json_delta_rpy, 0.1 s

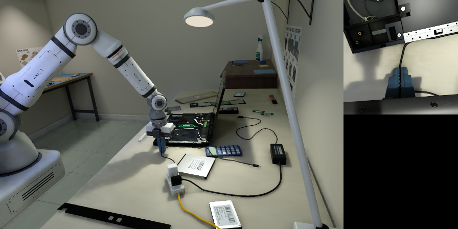R 396 -421 14, 0 0 -100, -5 -100 0, 1. Base. Camera -424 -766 505, 88 31 -35, 30 -95 -9

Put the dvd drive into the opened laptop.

{"arm": {"position": {"x": -0.8, "y": -3.3, "z": 6.5}, "grip": 0.03}}
